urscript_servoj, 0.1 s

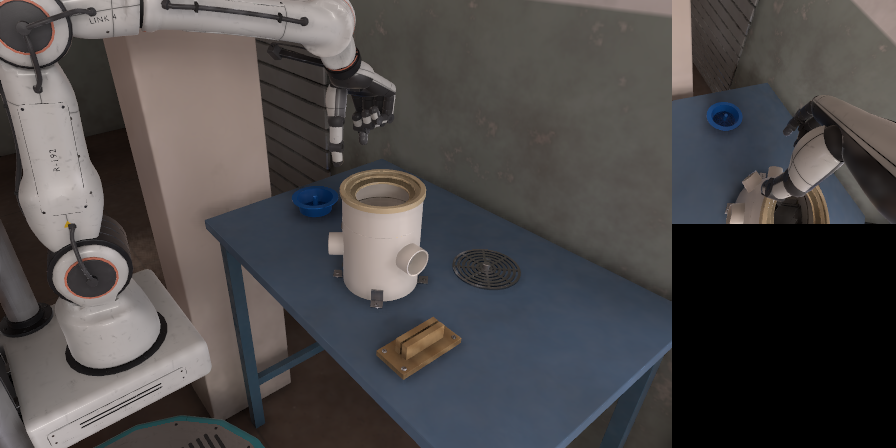R joints 12 -3 105 11 60 -66, 590 -12 256, -1 -1 -100, 90 43 -1, 68, tips 22 1 177, 21 119 178, 9 62 106, -14 57 94, -30 56 85. Torso joints 418. Base. Camera -14 -768 664, 50 69 -53, 80 -60 -2
servoj([0.2044, -0.0578, 1.8322, 0.1982, 1.0413, -1.1448])
rq_move(127)
set_thumb([0.022, 0.001, 0.177])
set_index([0.021, 0.119, 0.178])
set_middle([0.009, 0.062, 0.106])
set_ring([-0.014, 0.057, 0.094])
set_little([-0.030, 0.056, 0.085])
set_torso([0.418])
set_base([0.000, 0.000, 0.0000])

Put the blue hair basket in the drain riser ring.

servoj([0.1286, -0.0206, 1.8608, 0.2711, 0.9712, -1.1764])
rq_move(155)
set_thumb([0.022, 0.013, 0.177])
set_index([0.021, 0.107, 0.178])
set_base([0.000, 0.000, 0.0001])
